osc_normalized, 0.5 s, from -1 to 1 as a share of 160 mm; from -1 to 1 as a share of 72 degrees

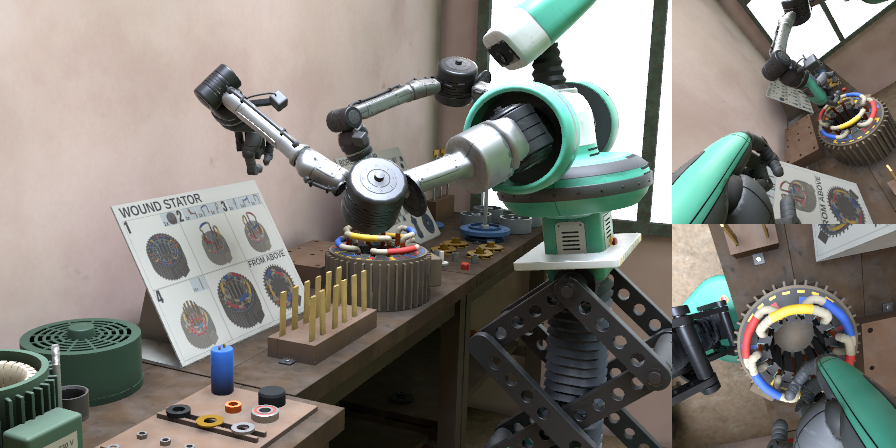R 373 -29 964, -69 -57 -44, 37 25 -89, 12, tips 18 28 107, 17 67 107, 7 43 74, -10 40 65, -22 39 59. L 512 313 1061, 6 -28 -96, -16 94 -29, 13, tips 18 -27 106, 17 -67 108, 6 -43 74, -10 -40 66, -22 -39 60. Base. Camera -332 1619 1250, 46 -87 -18, -88 -47 1

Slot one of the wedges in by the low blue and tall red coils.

[0.001, 0.002, 0.011, 0.000, 0.000, 0.000, 0.75, 0.000, 0.000, 0.000, 0.000, 0.000, 0.000, 0.000, 0.000, 0.000, 0.000, 0.000, 0.000, 0.000, 0.000, 0.000, 0.002, 0.001, -0.002, 0.000, 0.000, 0.000, 0.73, 0.000, 0.000, 0.000, 0.000, 0.000, 0.000, 0.000, 0.000, 0.000, 0.000, 0.000, 0.000, 0.000, 0.000, 0.000, -0.011, -0.005, 0.003]
